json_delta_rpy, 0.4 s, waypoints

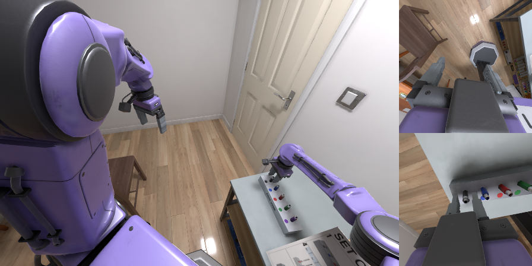R 641 -115 97, 0 0 -100, -79 -61 0, 32. L 382 411 422, 0 0 -100, 0 -100 0, 94. Base. Camera 121 43 759, 63 37 -68, 51 -86 0

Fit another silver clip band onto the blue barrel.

{"right": {"position": {"x": -20.3, "y": -38.6, "z": 56.9}, "rotation": {"roll": 0.2, "pitch": 0.1, "yaw": 0.3}}, "left": {"position": {"x": 0.2, "y": -0.3, "z": 0.0}}, "base": {"forward": 0.2, "left": 0.0, "turn_left": 0.0}}
